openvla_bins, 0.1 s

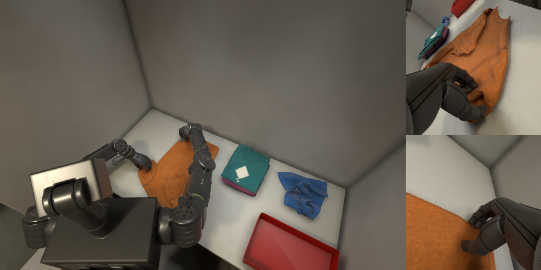R -116 21 1334, 0 61 79, -59 -64 49, 30, tips 12 18 104, 18 61 105, 3 61 105, -11 61 102, -24 63 92. L -330 191 1201, 4 63 78, -96 -18 20, 33, tips 13 -17 104, 18 -62 105, 3 -63 105, -11 -63 102, -23 -65 92. Base. Camera 1069, -1 -62 -78

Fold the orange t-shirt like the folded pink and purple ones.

129 129 127 128 128 128 70 128 132 127 128 126 128 128 126 128 128 126 128 128 126 128 129 128 128 128 128 128 99 128 126 128 128 128 128 128 129 128 128 129 128 128 129 128 128 128 128
